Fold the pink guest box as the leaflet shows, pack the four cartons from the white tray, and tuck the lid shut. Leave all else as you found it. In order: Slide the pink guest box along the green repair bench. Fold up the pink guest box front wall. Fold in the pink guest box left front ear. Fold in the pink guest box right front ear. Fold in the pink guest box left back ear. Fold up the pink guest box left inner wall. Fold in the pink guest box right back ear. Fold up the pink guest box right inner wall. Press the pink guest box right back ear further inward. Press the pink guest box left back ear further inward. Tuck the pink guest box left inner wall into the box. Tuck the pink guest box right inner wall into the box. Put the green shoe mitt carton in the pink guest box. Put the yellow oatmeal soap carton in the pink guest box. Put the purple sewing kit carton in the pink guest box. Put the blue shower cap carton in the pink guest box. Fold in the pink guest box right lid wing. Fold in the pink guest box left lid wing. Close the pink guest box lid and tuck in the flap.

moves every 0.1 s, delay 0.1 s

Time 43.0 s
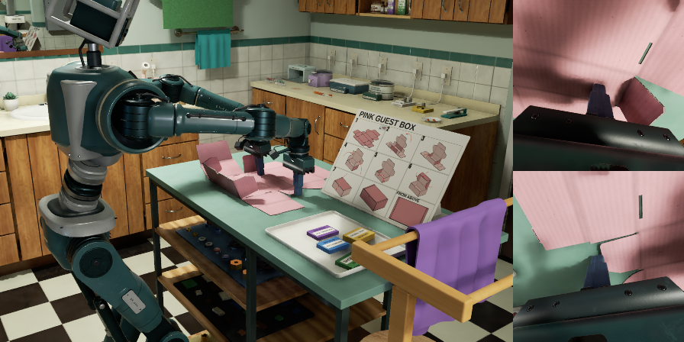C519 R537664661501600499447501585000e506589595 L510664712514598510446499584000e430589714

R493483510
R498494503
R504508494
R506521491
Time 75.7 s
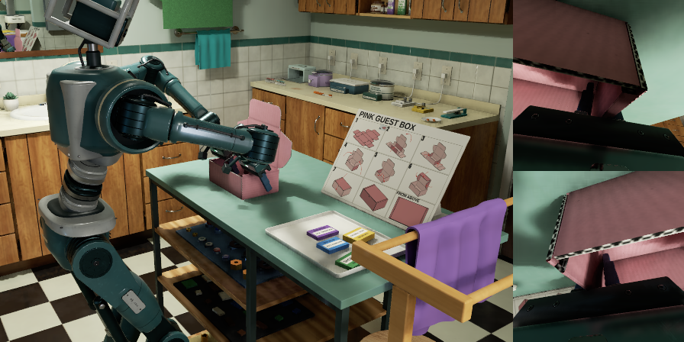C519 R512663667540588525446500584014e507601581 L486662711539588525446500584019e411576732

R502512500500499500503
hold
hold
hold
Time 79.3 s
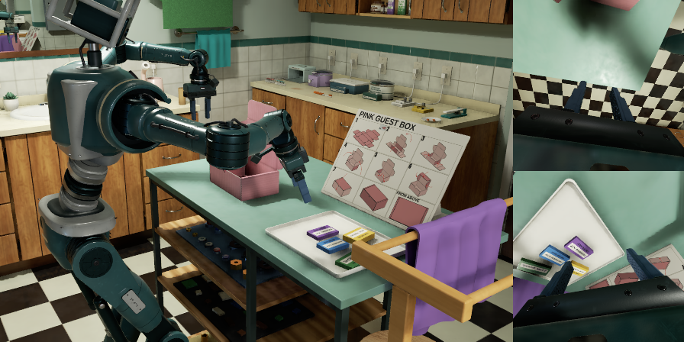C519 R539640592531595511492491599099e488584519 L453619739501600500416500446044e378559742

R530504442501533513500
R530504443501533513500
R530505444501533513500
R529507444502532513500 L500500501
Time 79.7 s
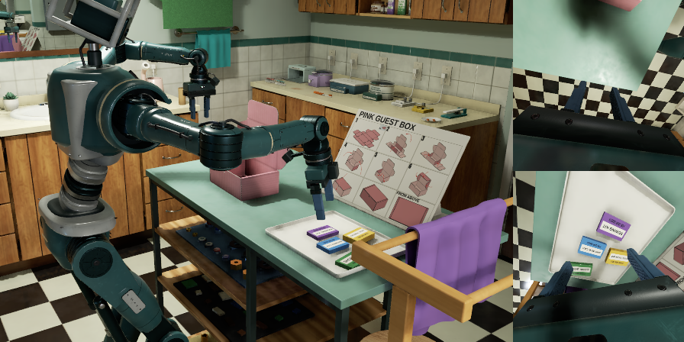C519 R552642567514599501543493590099e487583517 L453619739500600500416500445044e378559742

R526516451501529511500
R523526460501525509500
R516529474500515505500
R511527484
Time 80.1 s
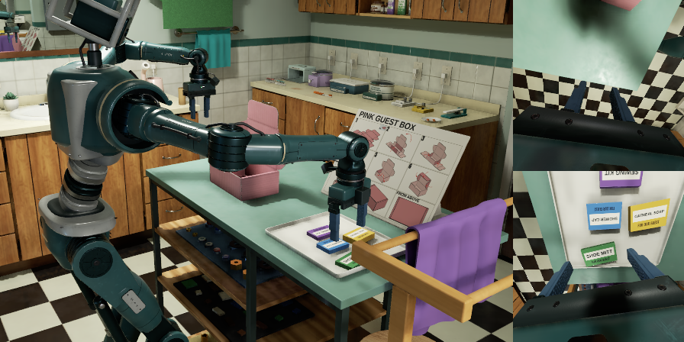C519 R561650550501600501571499570099e490585521 L453619740500600500416500446044e378559742

R505516493
hold
hold
R502511501500499500500e504498504
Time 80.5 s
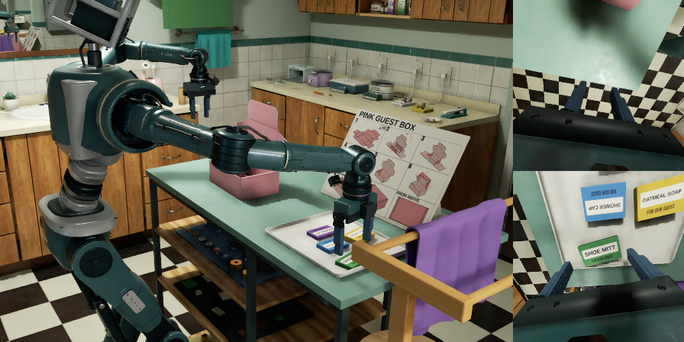C519 R562656547500600500572499569099e492587523 L453619740500600500416500446044e378559742

R503522502500497500500e505503507
R504524502500497500500
R503521501500497500473
R502512500
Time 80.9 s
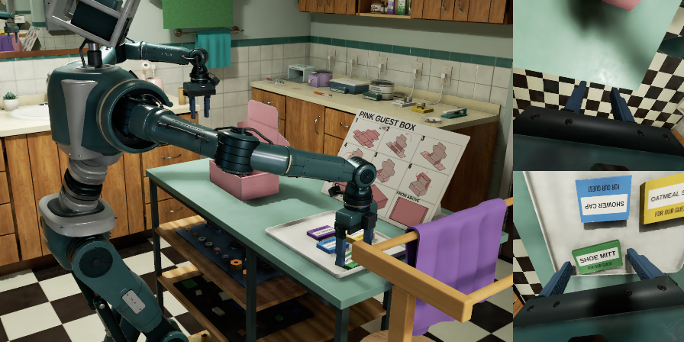C519 R564665548500600501570500572093e494589527 L453619740500600500416500446044e378559742

hold
hold
R500498500
R500484500
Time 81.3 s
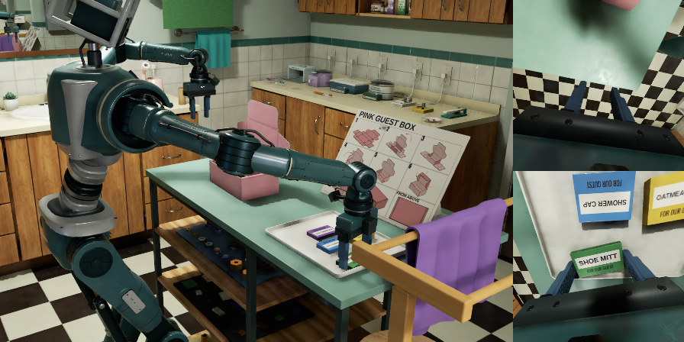C519 R564666548500600501569499572083e494590527 L453619740500600500416500446044e378559742

R499467502
R494456510500501500500
R487454521500502501500
R479467537500504501500
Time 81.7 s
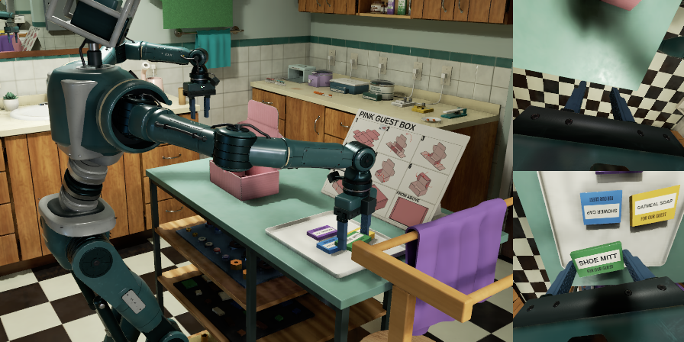C519 R562651551501600501570499571082e493586524 L453619740500600500416500446044e378559742

R473484550500505500500
R471495556500505500500
R470497557500505501500
R469498558500505501500e512500515
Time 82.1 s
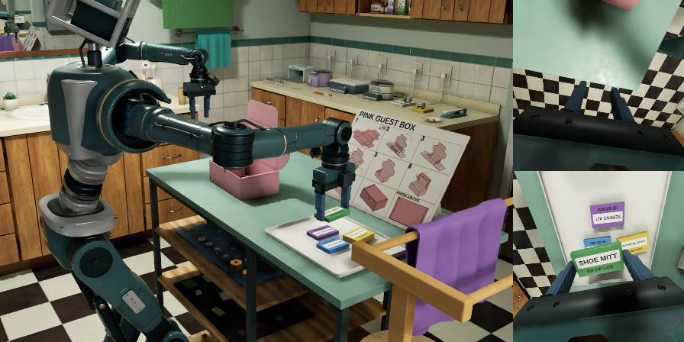C519 R549644575501600500576499565082e493585525 L453619740500600500416500446044e378559742

R469498558500505501500e514500519
R470497557500505501500e515501522
R470497557500505500500e516502526
R470497558501505500500e517500530
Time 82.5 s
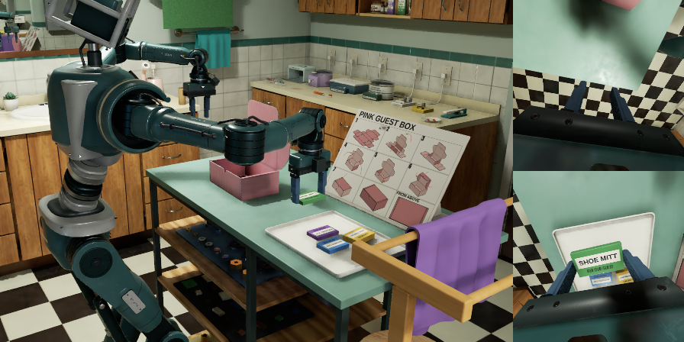C519 R536643600501600500580500560082e500585534 L453619740500600500416500446044e378559742

R470497557501505500500e517502535
R470496557500505500500e517502541
R469497558500505501500
R469497558
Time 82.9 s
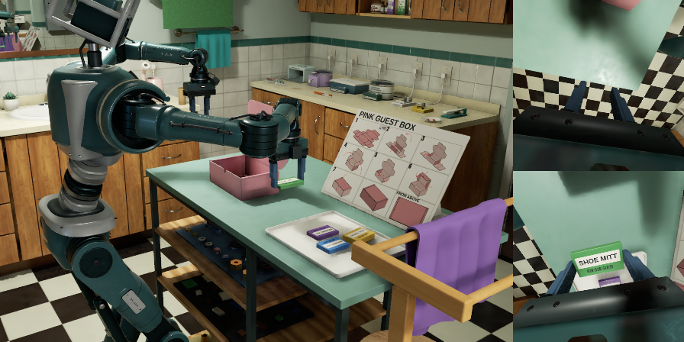C519 R523641626500600500585500553082e507586552 L453619740500600500416500446044e378559742

R470497556501501500500
R470498556
R469499556
R468499556500500500500
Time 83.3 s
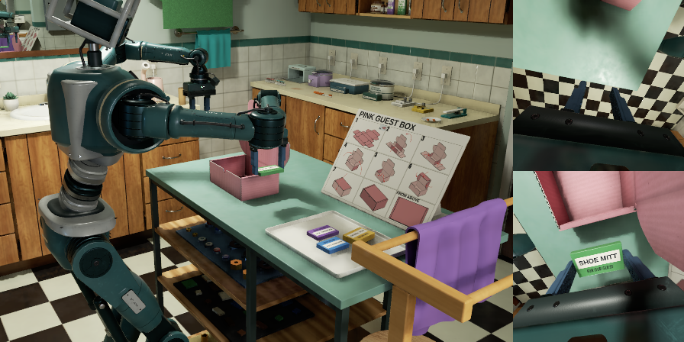C519 R509640650500600500585500552082e510587575 L453619740500600500416500446044e378559742

R468500555
R468500556
R468500556
R469500552
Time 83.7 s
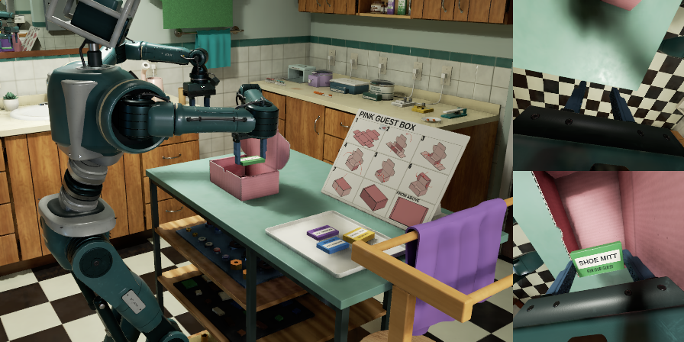C519 R497640672500600500585500552082e507587594 L453619740500600500416500446044e378559742

R472501547
R480505536
R487509523
R494508511
